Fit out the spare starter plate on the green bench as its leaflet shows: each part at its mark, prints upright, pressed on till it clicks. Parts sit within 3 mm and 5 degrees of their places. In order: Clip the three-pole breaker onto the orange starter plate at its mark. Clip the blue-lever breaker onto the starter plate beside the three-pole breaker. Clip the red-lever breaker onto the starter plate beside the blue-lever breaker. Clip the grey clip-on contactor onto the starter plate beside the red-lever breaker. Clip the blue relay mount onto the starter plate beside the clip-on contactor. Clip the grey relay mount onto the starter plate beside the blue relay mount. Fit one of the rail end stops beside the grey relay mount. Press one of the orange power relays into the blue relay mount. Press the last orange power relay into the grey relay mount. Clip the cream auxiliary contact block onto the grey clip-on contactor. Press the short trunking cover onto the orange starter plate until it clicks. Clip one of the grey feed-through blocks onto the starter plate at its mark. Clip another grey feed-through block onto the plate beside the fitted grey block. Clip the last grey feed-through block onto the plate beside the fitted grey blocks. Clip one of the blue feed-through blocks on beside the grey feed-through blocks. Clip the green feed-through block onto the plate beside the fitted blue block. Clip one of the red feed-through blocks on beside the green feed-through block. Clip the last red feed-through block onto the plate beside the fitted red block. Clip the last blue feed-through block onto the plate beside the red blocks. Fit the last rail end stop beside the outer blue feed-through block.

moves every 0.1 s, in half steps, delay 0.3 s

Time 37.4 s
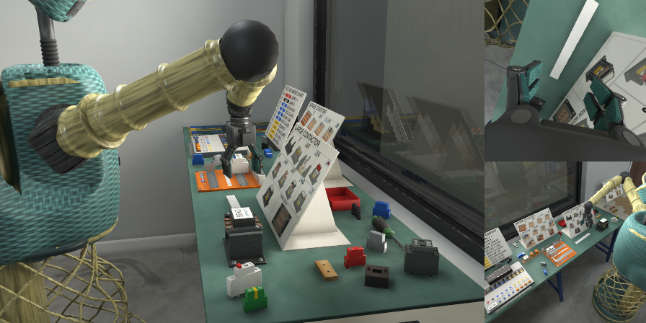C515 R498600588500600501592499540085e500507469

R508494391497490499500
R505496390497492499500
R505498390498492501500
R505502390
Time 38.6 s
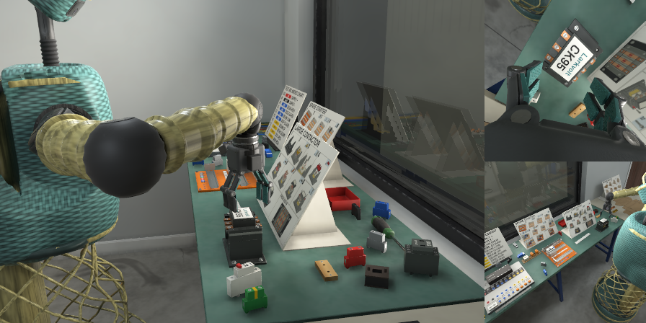C515 R501600517500600502585499552085e449547405

R500520393
R499524395e409584480
R498526404e419564486
R500524436
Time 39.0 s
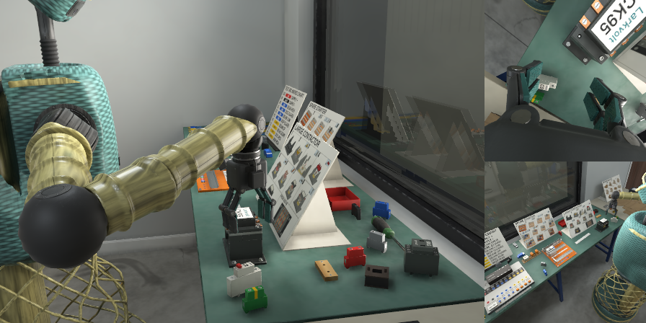C515 R501604494500600501585499552085e429568397

R500518471
R501510493
R499504498
hold
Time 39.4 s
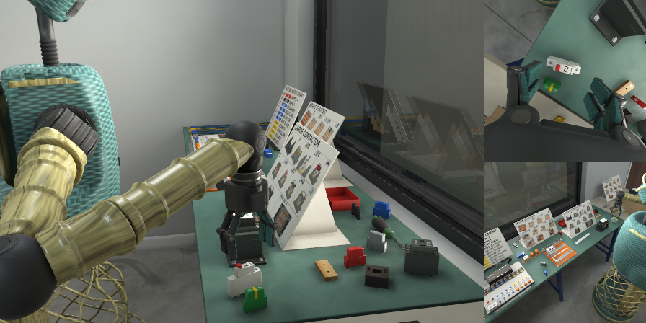C515 R501609477500600501585499552085e417578395

R500498500
hold
hold
hold
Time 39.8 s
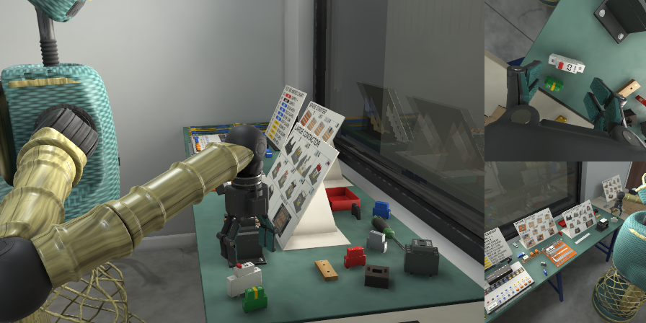C515 R501610476500600500585500552085e416578395

hold
hold
hold
R499498503
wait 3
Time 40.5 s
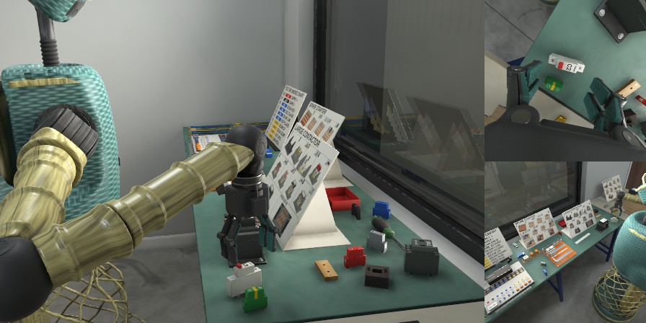C515 R501610477500600500585500552085e417577395

R498508501500498500477
R498516501
R496528502
R496538502
R496536502502498499500
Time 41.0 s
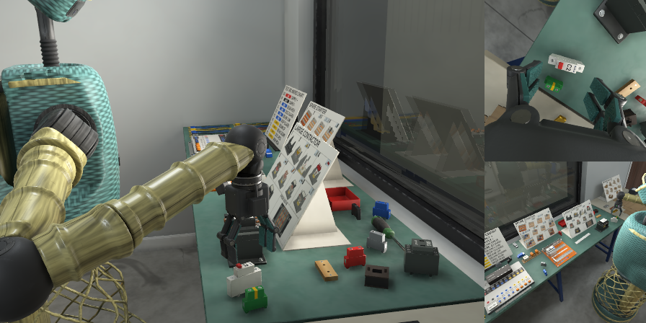C515 R501611477500600500585500553076e416578395

R498528501502498499491
R499520503
R499514503500500500481
R498508501
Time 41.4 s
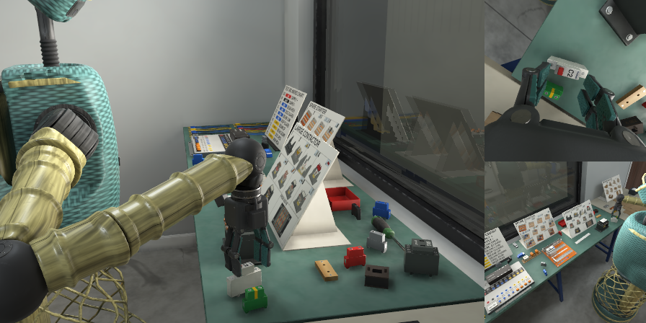C515 R500619477500600500584500554059e414579394

R500504500
hold
hold
R500490500
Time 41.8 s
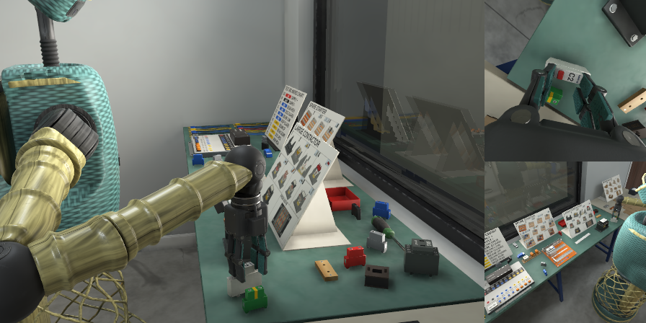C515 R500621477500600501584499554044e413579394

R499476503
R498460510
R498448521
R499434542498502501500
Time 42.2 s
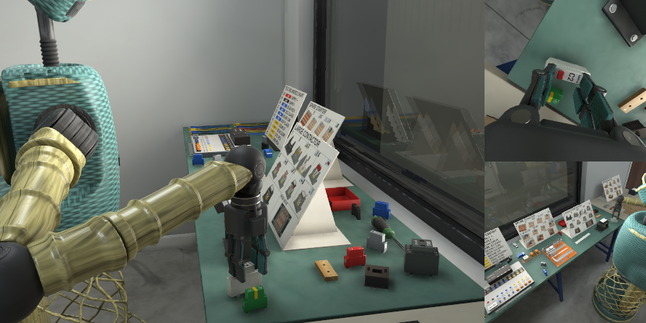C515 R500620477500600501584499554044e414579394

R498424563
R497422576500504500500
R498424582502506499500
R498428587500506500500
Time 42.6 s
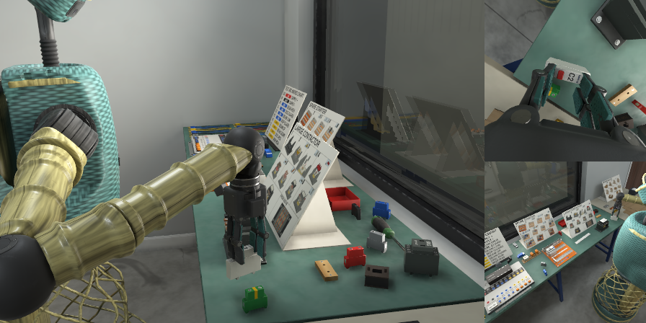C515 R500608483500600500585500553044e424572395

R497432589501506502500
R496436594501508502500
R495442596502508499500
R495448601502508499500
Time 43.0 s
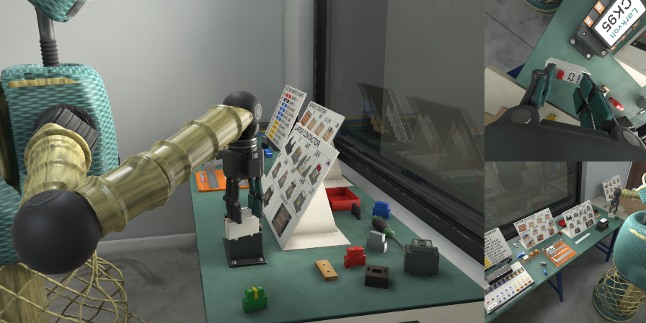C515 R499592501500600499587500550044e441554401

R497454605503510501500
R498460606503510501500
R497466609502510499500
R497472609502510499500
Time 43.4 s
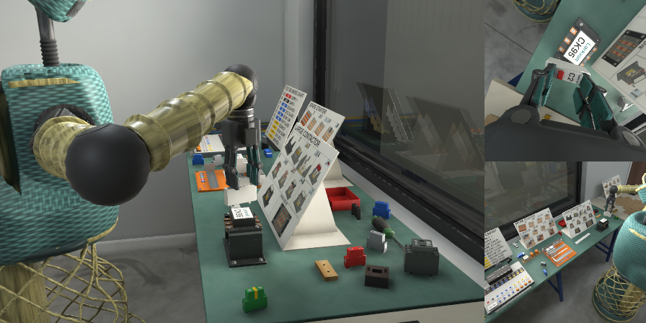C515 R499580521500600499590500544044e458532412

R498480611503510501500
R497488614503510501500e566430597
R497492614502510499500e564438603
R497498614502510499500
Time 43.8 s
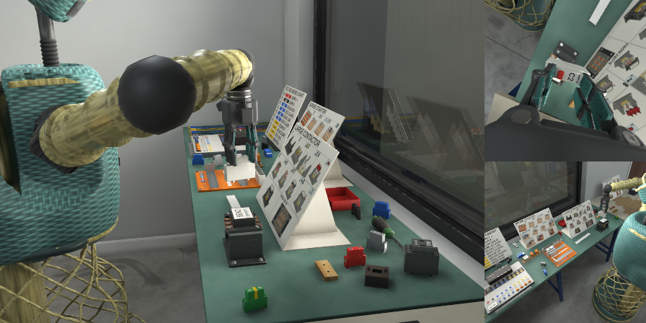C515 R498573544500600499593500537044e473512430

R497502614502510499500
R497506614503510501500
R498510613503508501500
R498516613502508499500
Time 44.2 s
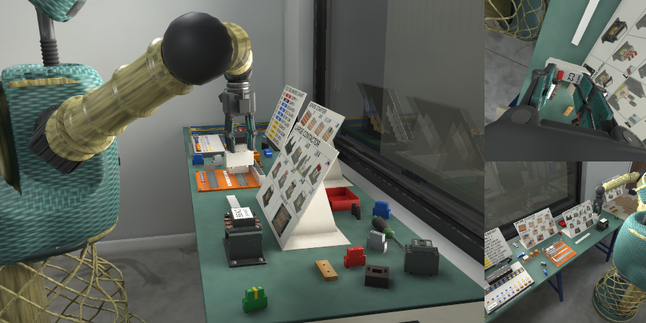C515 R497572569500600499595500530044e486498454

R498520613502510499500e541482615
R498522611502508499500
R498526611502508499500
R498526611502508499500
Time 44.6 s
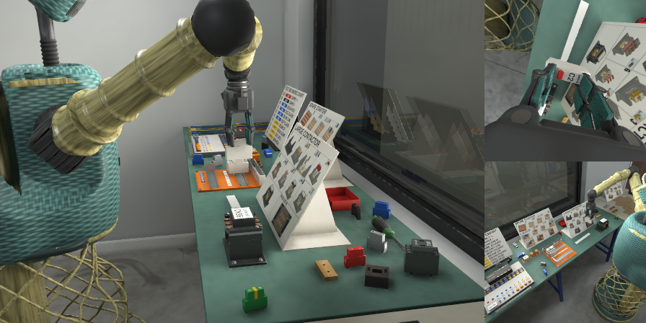C515 R497575593500600499597500524044e496491479

R498528611503508501500
R499532608502506499500
R498534606502506499500
R498536606
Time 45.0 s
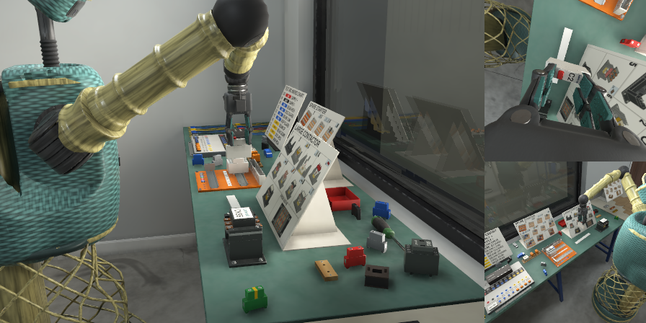C515 R496580616500600499598500518044e502490504

R499538608
R500538607
R500540606
R499542604
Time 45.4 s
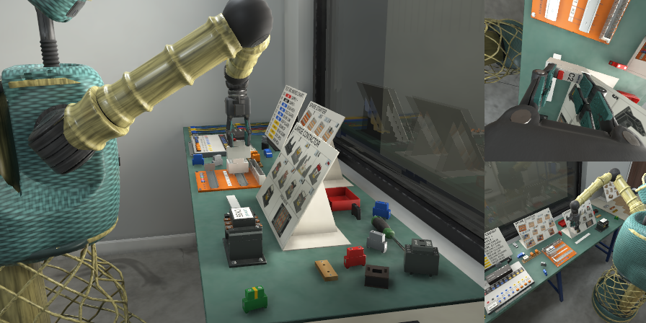C515 R495587639500600499599500514044e504493529

R499544604
R499548604
R500550601
R500550592
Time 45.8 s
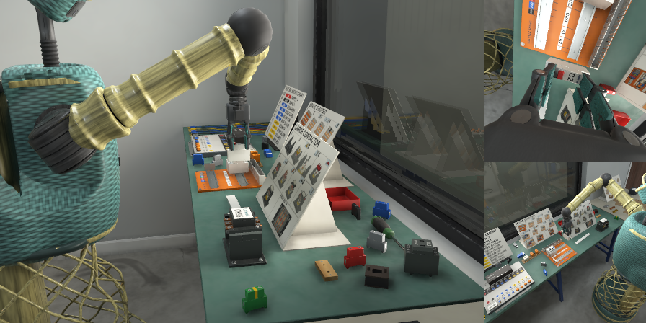C515 R495596662500600499599500514044e504500552

R501550579
R500540553
R502530528
R502514510
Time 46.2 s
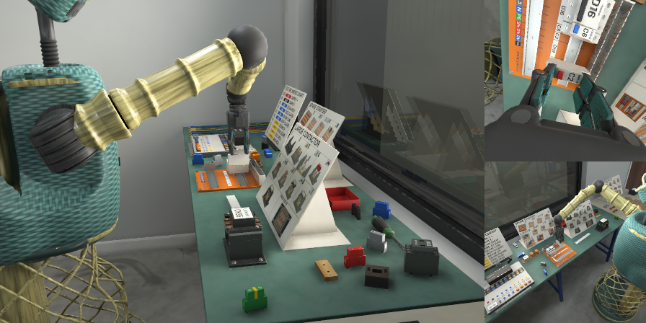C515 R495607682500600499599500514044e502511571

hold
hold
hold
hold
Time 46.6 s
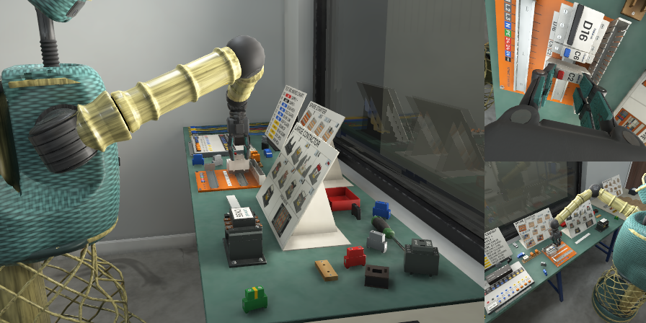C515 R495612688500600500599500514044e501514575

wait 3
R501504506502500499500
R500508511
R499512512
R497512512
R497512508
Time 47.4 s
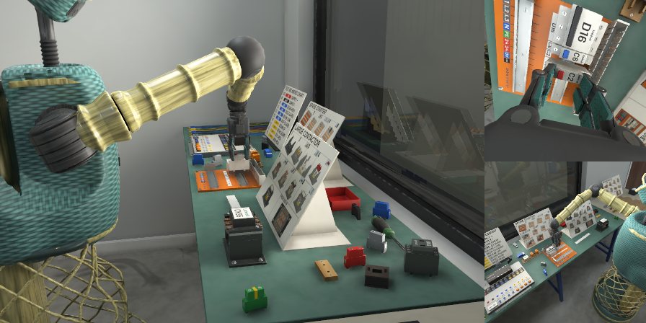C515 R495613689501600500599499514044e501514576

R500512504
R501514502
R500518500
R498520501
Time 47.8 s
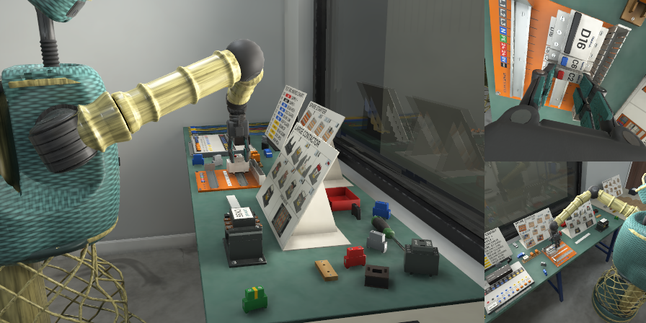C515 R495616691501600500599499514044e501516578

R498522501498500501500
R500526500
R500532500497500499500
hold
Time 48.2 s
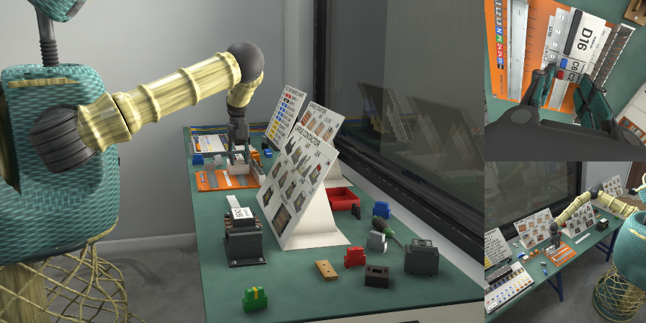C515 R495618691501600501599499514044e501518579

hold
R500518500498500501500
R500506500500500500500
R500500500
R500496500
R500494500
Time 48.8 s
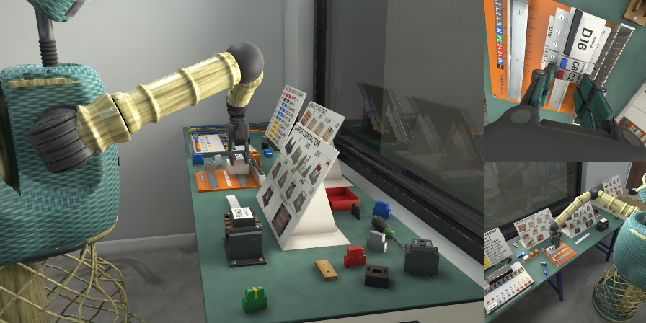C515 R495618691501600501599499514044e501517578

hold
hold
R500494500500500500514
hold
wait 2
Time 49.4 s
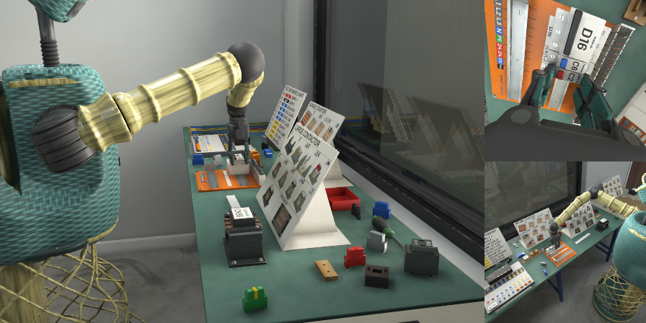C515 R495618691501600501599499514045e501517578

hold
hold
hold
hold
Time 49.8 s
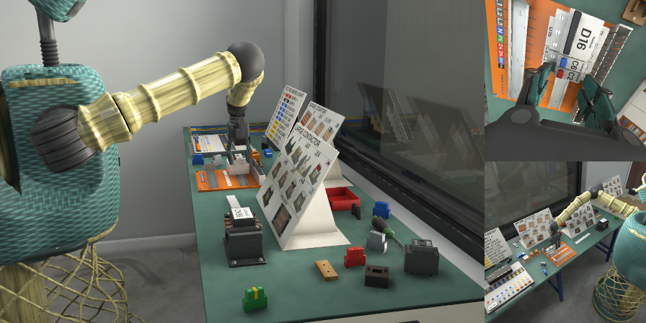C515 R495617691501600501599499514058e501517578

hold
R498488501
R498474501
R501460497
R505456491
R516454473
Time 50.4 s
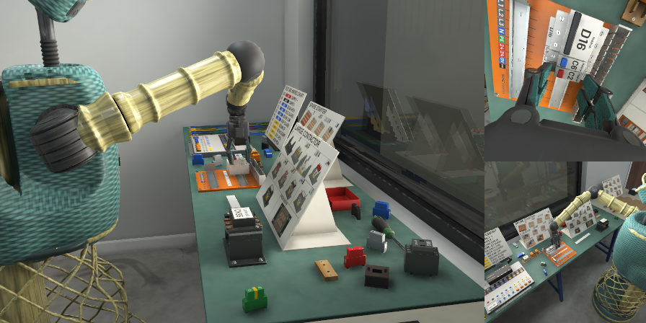C515 R494614691501600501599499514058e501516578

R525452454500502500526
R534446434500508500500
R541442422500518500500
R544442414500528500500e508450415
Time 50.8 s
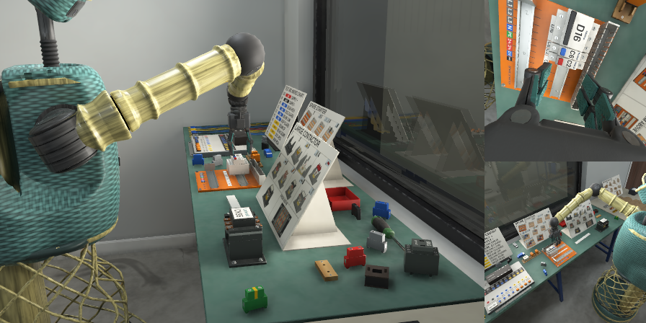C515 R498605685501600501599499514058e502510570

R544446412498532501500e503450415
R541448411498536501500
R543452410498540501500
R542452409498542501500
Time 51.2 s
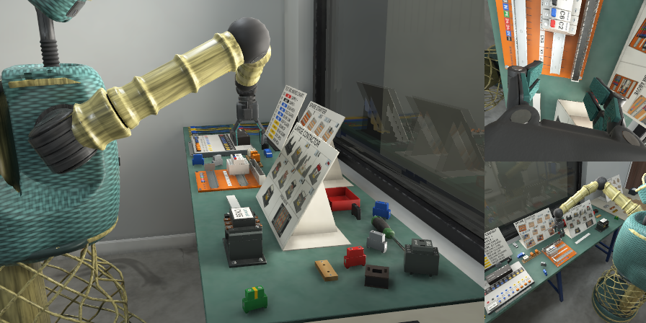C515 R507592667501600501600499496084e504500552

R542454409498544501500
R541456407498546501500
R541458407498548501500
R542460404498550501500
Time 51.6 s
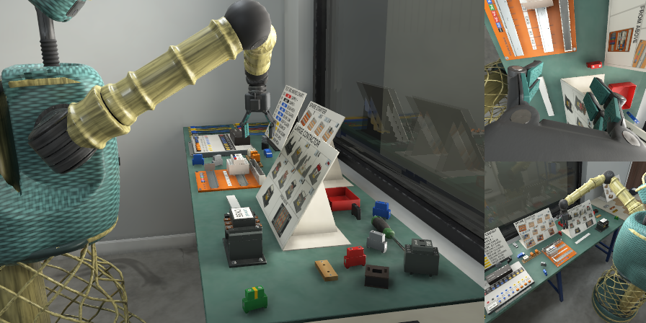C515 R516582648501600501594499465084e503491532

R542462404498552501500
R540464405498554501500
R540466405498556501500
R540468403498556501500
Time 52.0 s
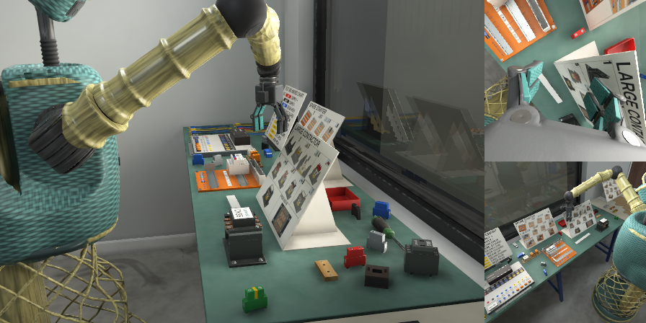C515 R525573627501600501575500433084e499484513

R541472400499556498500
R542476400499556498500
R541478400498558501500
R541482402498558501500
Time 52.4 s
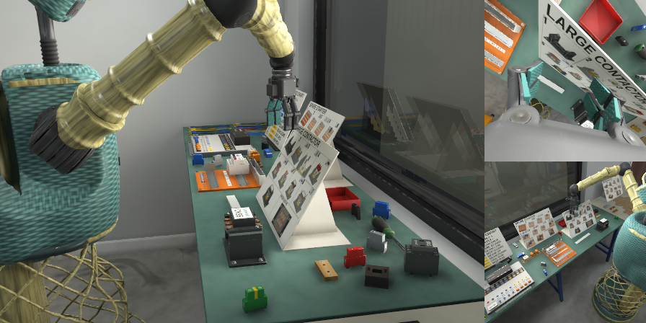C515 R533567606501600501541500409084e493479496

R543484401498558501500
R542488400498560501500
R544492399497560499500
R544498399497558499500
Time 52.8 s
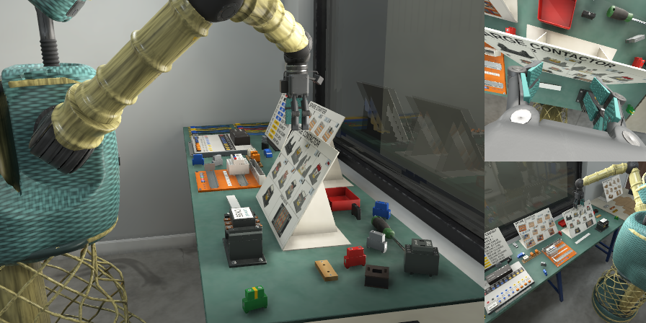C515 R542563584500600500498500400084e486477481

R545504401498558501500
R546508402500558500500
R548514403499556498500
R549520405497556499500
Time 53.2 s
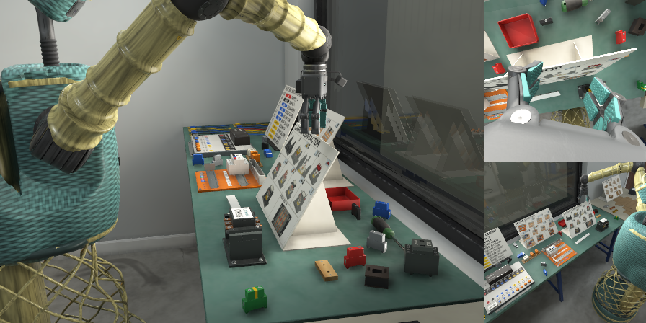C515 R552562561500600500454500411084e480477469

R550526407498556501500
R553530413497554499500
R555536414499552498500
R557544417499552498500
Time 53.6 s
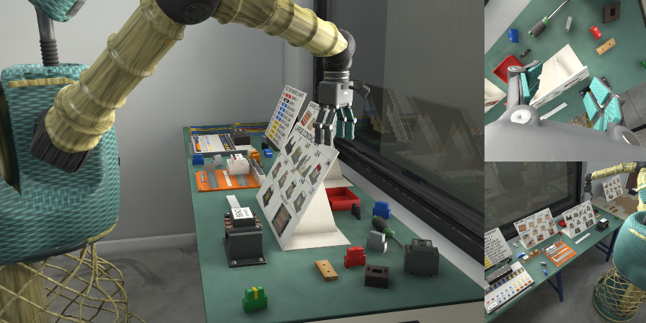C515 R563566540500600501421500438084e477479461

R557550422498550501500
R558556430498548501500
R561560435499546498500
R562564439499542498500
